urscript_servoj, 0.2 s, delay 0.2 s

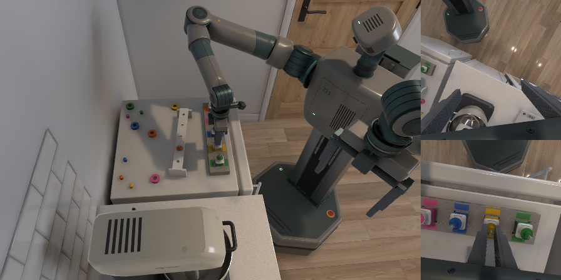R joints 115 55 -120 132 -86 73 -73, 453 -275 935, 0 0 -100, 56 83 0, 14. L joints 146 32 -114 81 -46 106 -135, 537 235 1351, 0 0 -100, 0 100 0, 128. Torso joints 675. Base. Camera 993 278 1940, -41 -45 -79, -77 64 3
servoj([2.0024, 0.9578, -2.1025, 2.3030, -1.5058, 1.2813, -1.2779]) # right
rq_move(228) # right
servoj([2.5473, 0.5641, -1.9929, 1.4197, -0.8065, 1.8518, -2.3526]) # left
rq_move(0) # left
set_torso([0.675])
set_base([0.000, 0.000, 0.0000])

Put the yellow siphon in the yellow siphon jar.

servoj([2.0010, 0.9579, -2.1028, 2.3036, -1.5069, 1.2807, -1.2772]) # right
rq_move(197) # right
set_base([0.000, 0.000, 0.0003])
